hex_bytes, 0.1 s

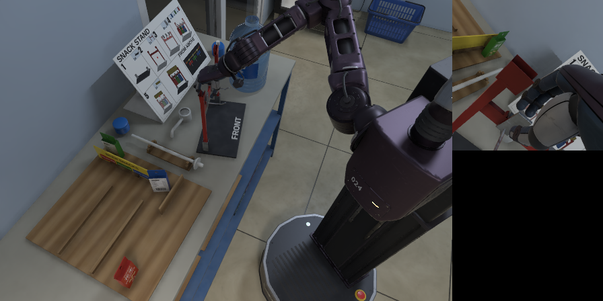R -57 719 716, -10 100 2, -99 -10 13, 18, tips 13 24 105, 20 55 106, 5 55 105, -8 34 53, -18 33 49. Base. Camera 962, 0 82 57, 100 0 0

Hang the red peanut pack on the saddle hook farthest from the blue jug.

7F67FE7A2800800800C53800800800800800800800800800800800800800800800800800800
